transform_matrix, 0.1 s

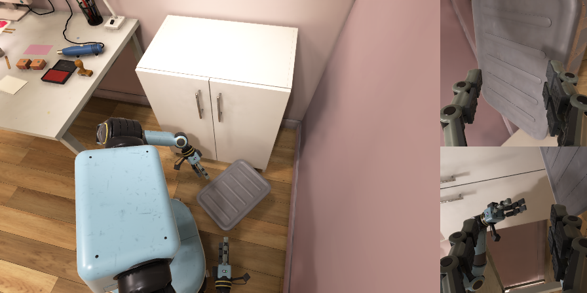R 326 -95 400, 37 92 -14, -15 -9 -98, 72. L 336 247 362, 26 -63 -74, -28 68 -68, 64. Camera 292 -246 1466, 14 49 -86, 94 -33 -4
right matrix: 0.918 -0.154 0.366 0.326 -0.382 -0.087 0.920 -0.095 -0.109 -0.984 -0.139 0.400; gripper: 0.072
left matrix: -0.923 -0.284 0.261 0.336 -0.385 0.679 -0.625 0.247 0.000 -0.678 -0.735 0.362; gripper: 0.064

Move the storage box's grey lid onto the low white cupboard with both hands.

right matrix: 0.917 -0.156 0.366 0.332 -0.382 -0.089 0.920 -0.088 -0.111 -0.984 -0.141 0.360; gripper: 0.048
left matrix: -0.922 -0.286 0.260 0.320 -0.386 0.679 -0.624 0.252 0.002 -0.676 -0.737 0.330; gripper: 0.052
